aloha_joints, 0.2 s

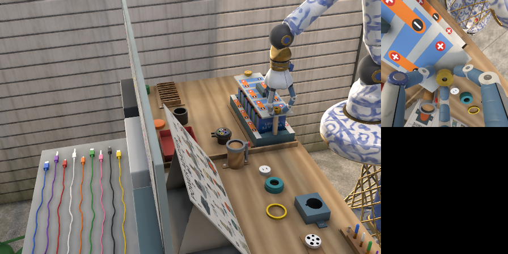R joints 17 6 20 123 -2 51 -101, 406 10 148, 0 1 -100, -25 97 1, 39, tips 0 -28 147, 23 13 146, -24 14 147. Torso joints 531. Base. Camera 858 1107 838, -12 -83 -54, -98 17 -5
[0.302, 0.107, 0.343, 2.144, -0.036, 0.895, -1.767, 0.27, 0.000, -0.028, 0.147, 0.023, 0.013, 0.146, -0.024, 0.014, 0.147, 0.531, 0.000, 0.000, 0.000]

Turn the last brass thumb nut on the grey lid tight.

[0.331, 0.104, 0.376, 2.150, -0.044, 0.886, -2.237, 0.27, 0.000, -0.027, 0.147, 0.024, 0.013, 0.146, -0.023, 0.013, 0.146, 0.531, 0.000, 0.000, 0.000]
